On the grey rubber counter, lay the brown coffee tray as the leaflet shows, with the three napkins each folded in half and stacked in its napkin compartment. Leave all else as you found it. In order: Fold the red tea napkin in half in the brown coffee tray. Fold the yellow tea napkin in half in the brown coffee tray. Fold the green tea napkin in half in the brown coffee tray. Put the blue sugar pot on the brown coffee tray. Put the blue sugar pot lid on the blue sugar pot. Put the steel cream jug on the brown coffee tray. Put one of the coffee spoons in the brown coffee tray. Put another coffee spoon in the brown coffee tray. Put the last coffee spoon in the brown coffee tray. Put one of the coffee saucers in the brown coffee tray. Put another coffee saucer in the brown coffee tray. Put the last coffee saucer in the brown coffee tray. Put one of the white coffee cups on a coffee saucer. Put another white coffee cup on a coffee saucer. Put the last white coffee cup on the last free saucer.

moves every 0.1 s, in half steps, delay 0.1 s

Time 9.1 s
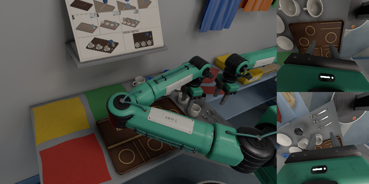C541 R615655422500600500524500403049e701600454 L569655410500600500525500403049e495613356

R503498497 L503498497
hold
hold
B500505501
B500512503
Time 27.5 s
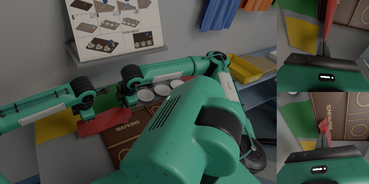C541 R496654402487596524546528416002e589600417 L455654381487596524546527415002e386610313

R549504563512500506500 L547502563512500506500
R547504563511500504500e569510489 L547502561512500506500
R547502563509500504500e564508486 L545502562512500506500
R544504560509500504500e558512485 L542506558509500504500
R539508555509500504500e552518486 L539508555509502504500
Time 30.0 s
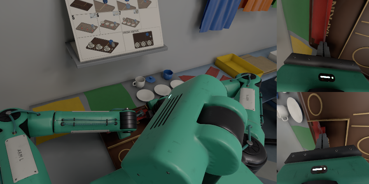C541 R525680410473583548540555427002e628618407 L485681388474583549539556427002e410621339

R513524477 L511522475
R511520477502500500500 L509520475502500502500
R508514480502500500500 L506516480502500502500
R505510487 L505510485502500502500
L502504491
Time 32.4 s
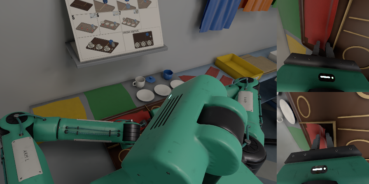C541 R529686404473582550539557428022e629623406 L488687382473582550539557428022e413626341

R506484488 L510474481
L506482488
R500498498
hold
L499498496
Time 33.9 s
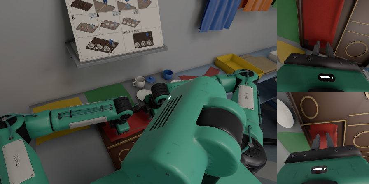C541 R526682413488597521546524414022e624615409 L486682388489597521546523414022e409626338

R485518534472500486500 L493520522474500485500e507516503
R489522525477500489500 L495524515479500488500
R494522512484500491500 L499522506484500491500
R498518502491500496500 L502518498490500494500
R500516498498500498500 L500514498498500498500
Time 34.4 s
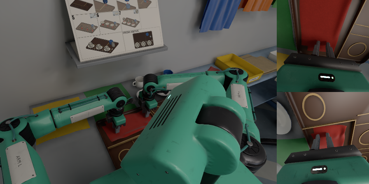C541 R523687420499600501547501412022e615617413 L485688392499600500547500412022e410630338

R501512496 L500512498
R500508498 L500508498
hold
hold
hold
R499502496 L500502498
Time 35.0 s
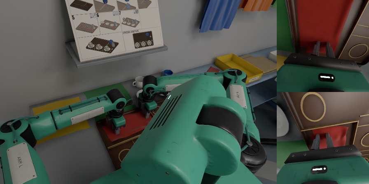C541 R523690420499600500547500412022e615618413 L485690392500600500547500412022e410632338

R500506498 L500506498
R500506498
L498502498
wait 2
R500504498
R500502498500498500500 L500500498500498500500
R498500498500496500500 L499500496500496500500
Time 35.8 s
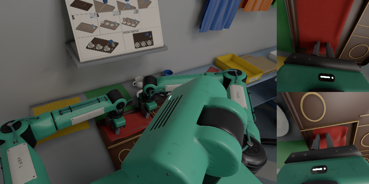C541 R523690420499600500547501412022e614618413 L485691392500600500547500412022e410633338

R495500497500494500500 L499500494500494500500
R493500497500492500500 L498500490500492500500
R491500498500492500500 L499500486500492500500
R492500500500494500500 L499500488
R494500499 L500500490500496500500
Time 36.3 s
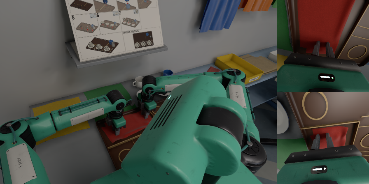C541 R522690420499600500552500415022e613618413 L485691391500600500552500415022e410633337

R496500499500498500500
hold
hold
hold
R501500496500502500500 L498500498500502500500
R503500493500504500500 L496500501500504500500
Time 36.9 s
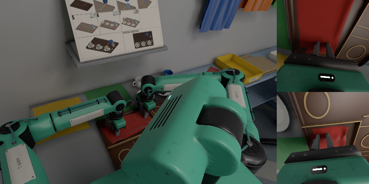C541 R521690420500600500554500416022e612618414 L485691390500600500553500415022e409633337

R503498495500504500500 L495498503500506500500
R501494496500504500500 L497494503
R500486498e497490503 L498484500500500500500
R502478498500502500500 L498478498500494500500
R509478502 L487478499502482500500
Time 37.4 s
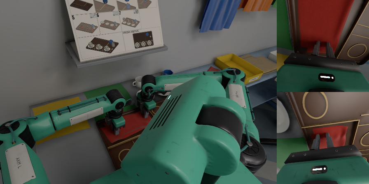C541 R522688420499600500551500414022e613617413 L485689391500600500552500414022e409633337

R516484507500502500500 L476482501502470500500
R519488512 L466486505500466500500
R519490512502502500500 L464490506500466500500e485490489
R514494509 L471492509500466500500e488494490
R509496504 L479494509500466500500e495502495
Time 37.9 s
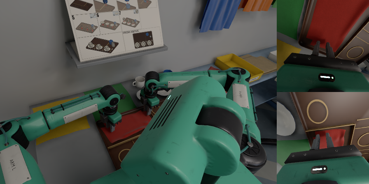C541 R526685422499600500549501413022e617616412 L478686392500600500573500431022e406631335

L486496509500466500500e502504502
R500498502 L488496511500466500500e502502502
L492496510500466500500e502502502
L494498510500466500500
L492498510502466500500
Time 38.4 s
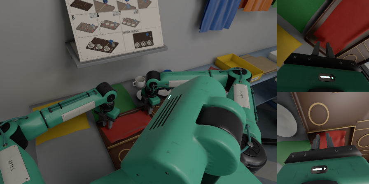C541 R527685423499600500549501413022e618615412 L475685395500600499590500457022e405631334

R500498498 L492498510502466500500
L494498510500466500500
R500498500 L496498509500468500500
L494498510500466500500
L494498510500466500500
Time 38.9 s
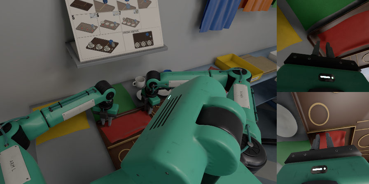C541 R527685424499600500549501413022e618615412 L473685399500600500599500487022e406632335

L496498509500466500500
R500498498500500500503 L496498509500466500503
L498498511500466500500
R498498498 L500498510502466500500e510498510
R498498498 L505500511502468500500
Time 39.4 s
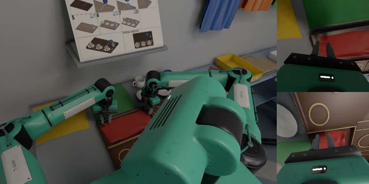C541 R527685424499600500549501413025e618615412 L472685402500600499598500518025e407633336

R498498500500498500504 L505500511500468500504
L507502511500466500500
R500500498 L507502511500466500500
L508500506500474500500
L505500505502482500500
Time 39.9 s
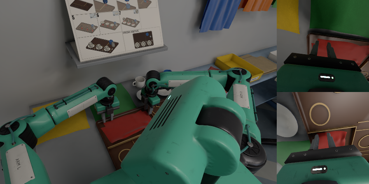C541 R527685424499600500550500413029e618616412 L474686405500600499588500547029e410633338

hold
hold
R500498498500498500500 L500498498500500500500
hold
hold
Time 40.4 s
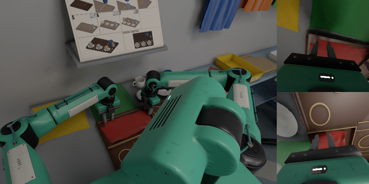C541 R527685424499600500551500414029e618616412 L474686406500600500585500552029e411634338

R500504498 L499504496
R500510498 L499512496
R500516500 L499518496
R500516500 L499520496
R500514498 L499516496
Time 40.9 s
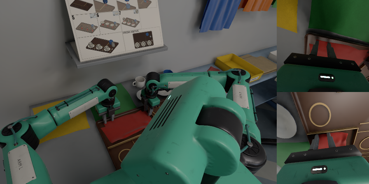C541 R527688425499600500551500414029e618617412 L475689406500600500586500552029e411635338

R500512498 L498512498
R500508498 L498508498
L500506498
R500504498
hold
hold
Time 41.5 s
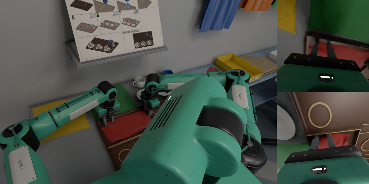C541 R527690425499600500551500414029e617618412 L474691406500600500586500552029e411637338

R500504498500500498492 L500504498500500500493
hold
hold
R502504498
R502504498500500500493 L499504496500500500492
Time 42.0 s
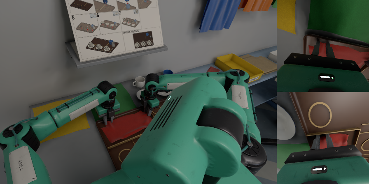C541 R527690425500600500551500414021e617618412 L474691406500600500586500552022e411637338

hold
hold
hold
R502506498502500500493 L499504496500500500493
R502506498502500500493 L499504496500500500493
R502506498500502500495 L498504498500500500495
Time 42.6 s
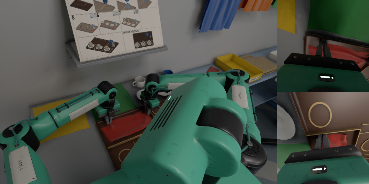C541 R527690425499600500551501414005e617618412 L475691406500600500586500552006e411637338

hold
R502506498500500498500
hold
L497504497
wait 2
R502500498 L499500496
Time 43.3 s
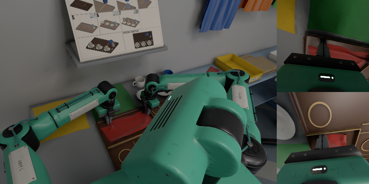C541 R527690424499600500551500414002e617618412 L475691406501600500586499552002e411637338

R503494497 L499492494
R503486495 L500484490
R502478491 L501476485
R502474489500498500500 L500472484498498502500e496482501
R500472490500496500500 L500470482498496502500e496482501
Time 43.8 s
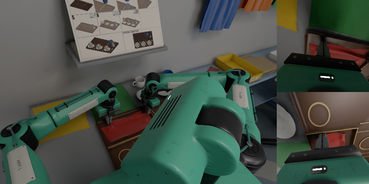C541 R527687424499600500551500414002e618617412 L475688404501600500585499552002e410636337

R499472488502494500500 L501470479500494500500e494482499
R498474484502494498500 L501472475500492500500e488490492
R498476482500492498500 L500472473500492500500
R498478482500490500500 L500474471500492500500
R496480482500488500500 L498480472500490500500
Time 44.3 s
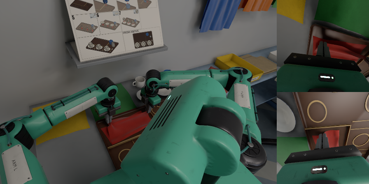C541 R526681420500600500556500417002e618615411 L476681399500600500582500557002e408632336

R494484483500488500500 L499482469498486500500
R493488485500490500500 L498486474498488500500
R493492489500492500500 L496492480500492500500
L497496488
R499498496
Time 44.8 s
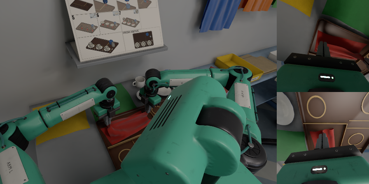C541 R525678417499600500563500422002e617613412 L475678393500600500576500564002e405632334

hold
hold
R497500503 L496502501
R492504508e487494505 L493508506
R489508513e483496506 L490514508
R489512515502502500500 L486518511500502500500
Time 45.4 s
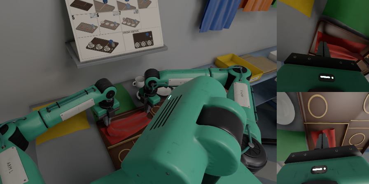C541 R524679418499600499563500422002e616613412 L475679394500600500576500564002e405632334

R489514515 L488520511
R489514513502502500500 L490520510500502502500
R490516510 L493520506500502502500
R492518510500502500500 L493520506500502500500
R494520508500502500500 L493522506500502500500
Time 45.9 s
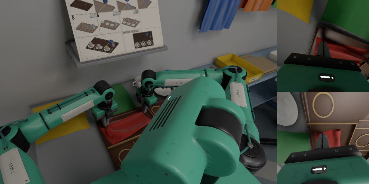C541 R521684422500600500562500421002e613614413 L472685397500600500578500563002e405635334

R494520508 L495522503500502500500
R495516505 L496516501
R496512501 L498510500
hold
L500502498
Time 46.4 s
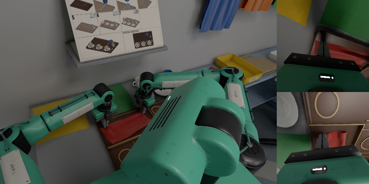C541 R520688424500600500561500421002e611617414 L471689399500600499578500562002e406637333

R500498500500502500500
hold
R502498498502500500510 L500498498500500500510
R502500498502500500508 L500500498500500500508
R500500498500500500519 L499502496500502500520
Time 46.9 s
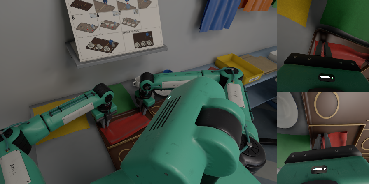C541 R520688424500600500561500421012e611617414 L471690399500600499578500562012e406637333

R499502496 L500502498
hold
hold
hold
R492498492 L502498498
R483498487
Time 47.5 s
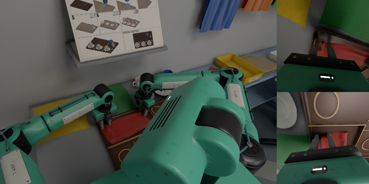C541 R520689424499600500561500420030e611617414 L471690399500600499579501562030e406638333

R478498484
R479498486 L500500498
R485502489 L500502498
R495506495 L500506498e500498500
R502504498500502500500 L500504502502502500500
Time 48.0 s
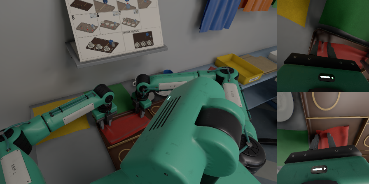C541 R515690421500600500561500421030e607618415 L472691399500600499579500562030e406638334

R506500499500506500500 L501500506502504500500
R508502500500508500500 L503500512500506500500
R511502502500508500500 L502500516500508500500
R510502500500508500500 L501500514500510500500
R510500498500508500500 L500498510500508500500
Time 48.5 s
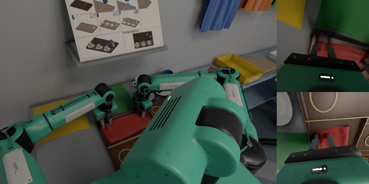C541 R517690422499600500556500417030e608618415 L472691402500600500582500557030e407637335

R506492499 L501492506
R502484500 L500484502
R500478498 L500478498
R499480496 L499480496
R499486496 L499488496
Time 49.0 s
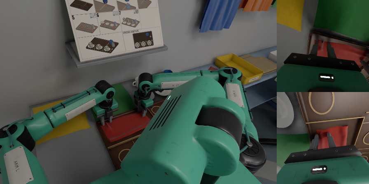C541 R518687422499600500554500416030e610617414 L472688403500600499583500555030e408636336

hold
L500498498
hold
R500494498 L499494496500502500500
R497480497500502500500 L492478490500506500500
R494462493500504500500 L479460480502510500500
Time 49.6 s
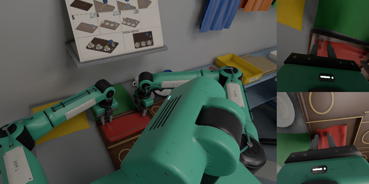C541 R518686422499600500554500416030e610616414 L472687403500600499584500555030e408635336

R489454488500506500500 L469452472502518500500
R484456485502506500500 L462456468500524500500
R480466484 L460466468498528500500
R476476483500502498500e471484507 L460476470500532500500e466482469
R472484484 L463482471500534500500
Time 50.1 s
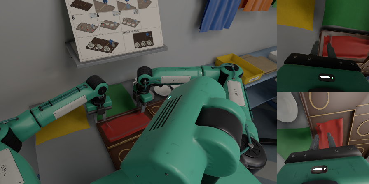C541 R515676419499600501551501414030e608612415 L464677397500600500592500540030e400630330

R467484483500502500500 L461484474500534500500
R463486480 L464488475500532500500
R460488478 L464488475500532500500
R458490479500502500500 L464490475498532500500
R456490477 L462490476498532500500
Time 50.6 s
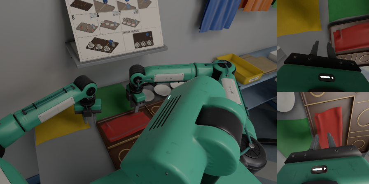C541 R506673415500600500549500413030e599610417 L455673390500600500599500510030e393627322

R454492478 L464492477500534500500
R454492478 L462492478500534500500
R454492476500502500500 L462494476500532500500
R454492476e447490502 L462494476500532500500
R453494474 L459494474500532500500e478490464
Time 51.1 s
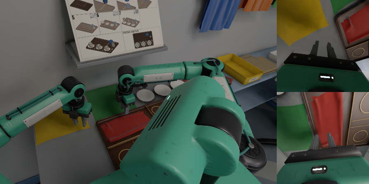C541 R494671409500600500548500412030e586609418 L445672384500600500598500480030e386626313

R451492474 L459492474500532500500
R451492474 L459492474500534502500
R449494473 L457492475500534502503
R449494473 L455492475500532500500
R446492471500500502503 L455492473500532500500
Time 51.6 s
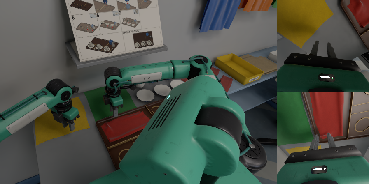C541 R481669403500600500548500412030e572607418 L433670378500600500587500451033e381624303

R444494469 L455494473500532500500
R442494468 L455494473500532500500
R442494468 L455494475500534500500
R440494468 L453494474500534500500
R439496466 L453496474500532502500
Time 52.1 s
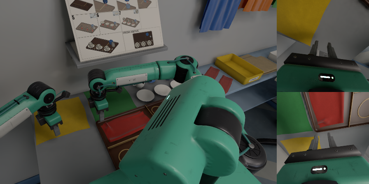C541 R466668395500600500548500412033e556607415 L421669371500600500569500427033e376623291

R439496466 L455496475500530502500
R451498472 L465496479500526500500e491490469
R467498481 L476496485500518500500e496494482
R486498491 L490496492e498500490
R497496497 L500498498500502500500e500498500
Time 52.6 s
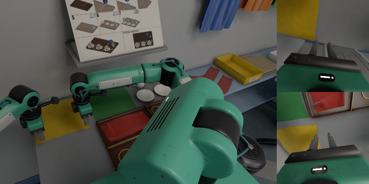C541 R451668388500600500548500412033e542608410 L410668366500600500549500413033e373622281

Le501498504
hold
hold
hold
R504500501 L506498499
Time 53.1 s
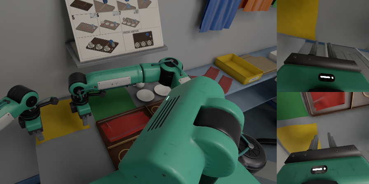C541 R451668388500600500548500412033e541608410 L410668365500600500548500412033e373622281

R506500501 L506498501
hold
hold
hold
R502502500 L502502500
R502514500e498516498 L504516499e501522506
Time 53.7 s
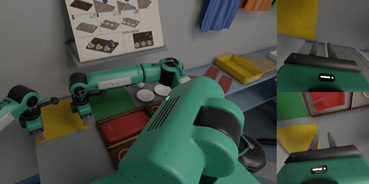C541 R451668388500600500548500412033e541608410 L410669366500600500548500412033e373622281

R502532500e498534498 L504532499e501540506
R502546500e498548498 L502546500e501552504
R502550500e498552500 L502548500e501550504
R504548499e498550500 L502546498e501546504
R504538499e498544498 L502536500e501542504
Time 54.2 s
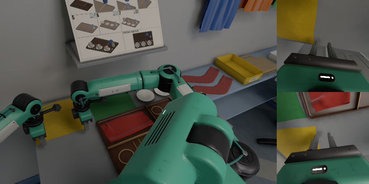C541 R451679388500600500548500412033e541616410 L410679366500600500548500412033e373631281

R504520499e498528498 L502522500e501530504
R502504500
hold
hold
hold
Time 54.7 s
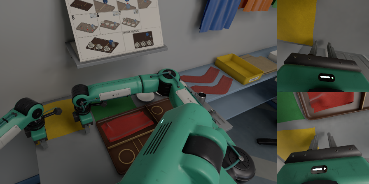C541 R451683388500600500548500412033e541622410 L410683366500600500548500412033e373637281

hold
R492504518 L492504518
R480510539 L482508541
R469518562 L471514562498502502500
R463518574 L461516574
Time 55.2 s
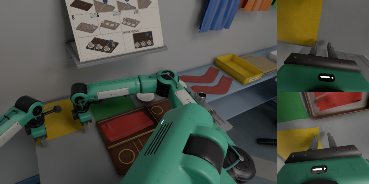C541 R448684393500600500548500412033e540623409 L407685371500600500548500412033e374638284

R462514578500502500500 L459512581
R462508576 L459506581
R463506574500500500500 L461502581e527498566
R465504571 L462502576e529494565
R472504558 L469502562e526496554
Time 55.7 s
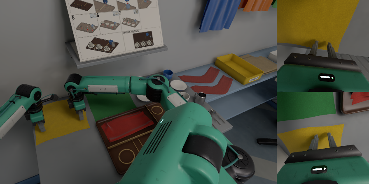C541 R437688414501600499547499412033e531627405 L396688392500600499547499412033e379639300

R479506542 L478506546e522500544
R487508525 L488508527
R495512513 L493510516
R499510504 L499508506
R502512500 L502510500
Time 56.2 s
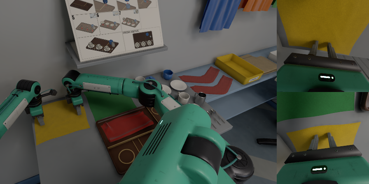C541 R432690422500600499547499412033e523630400 L391691402499600499547500412033e384638309

R502508500 L502508498
R504508499 L502506500
hold
hold
L502500500
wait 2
